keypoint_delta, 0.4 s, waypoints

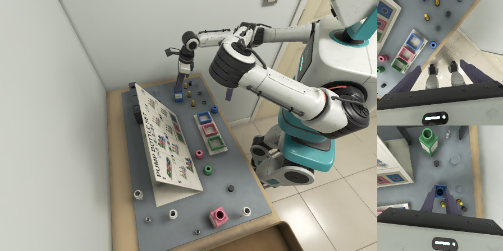R -65 649 730, -26 97 -1, -4 1 100, 29. L 199 577 636, 0 100 0, 42 0 91, 128. Base. Camera 754, -1 81 59, 100 1 0

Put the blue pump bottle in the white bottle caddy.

R503477503502501504500501491 B500500500
